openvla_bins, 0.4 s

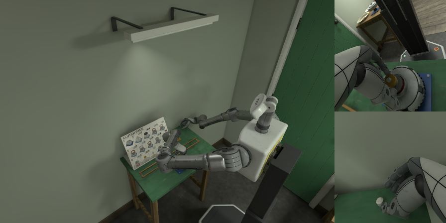R 144 154 2013, -71 70 8, -44 -53 72, 32, tips 15 27 134, 26 75 135, 7 75 135, -11 44 71. L 112 381 1621, 1 79 61, -97 -15 21, 19, tips 16 -28 122, 17 -78 125, 7 -48 71, -11 -45 62. Camera 1377, -1 -80 -61

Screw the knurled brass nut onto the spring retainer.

128 128 128 128 128 128 79 128 128 128 128 128 128 128 128 128 128 128 128 112 130 125 128 128 128 67 126 135 129 127 121 127 128 129 131 128 128 132
